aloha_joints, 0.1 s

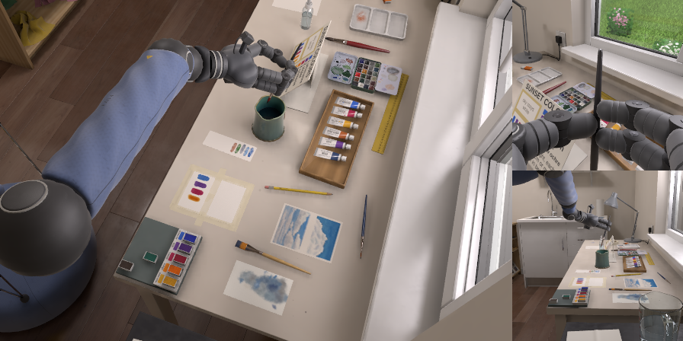R joints 105 19 -109 106 -30 -49 -136, 927 182 987, 85 39 -36, 42 -91 -1, 0, tips 0 -12 158, 15 8 161, -15 9 161. Torso joints 539. Base. Camera 864 -618 1823, 0 52 -85, 100 6 4
[1.828, 0.333, -1.899, 1.852, -0.525, -0.853, -2.365, 0.00, 0.000, -0.012, 0.158, 0.015, 0.008, 0.161, -0.015, 0.009, 0.161, 0.539, 0.000, 0.000, 0.000]

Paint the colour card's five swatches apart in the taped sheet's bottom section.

[1.824, 0.329, -1.908, 1.849, -0.493, -0.867, -2.384, 0.00, 0.000, 0.007, 0.141, 0.015, -0.004, 0.154, -0.015, -0.001, 0.158, 0.539, 0.000, 0.000, 0.000]
